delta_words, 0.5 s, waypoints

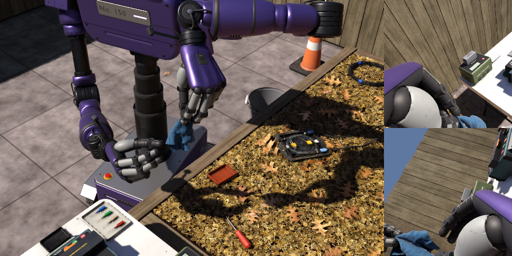R -135 1147 1274, 92 -37 -10, -10 0 -99, 34, tips 26 52 218, 42 112 220, 11 112 220, -17 70 116, -37 68 104. L -19 978 1254, -20 97 -11, -49 0 87, 0, tips 27 -68 217, 42 -89 219, 11 -88 218, -18 -75 98, -39 -73 89. Camera 2066, 0 63 77, 100 0 0

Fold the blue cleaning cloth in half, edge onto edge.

R right 3 up 1 near 8 tipleft 1 open 1t500500500r500500500l501500500 L left 1 away 1 ccw 19t502484495i498507497m499506497r500500500l501500500
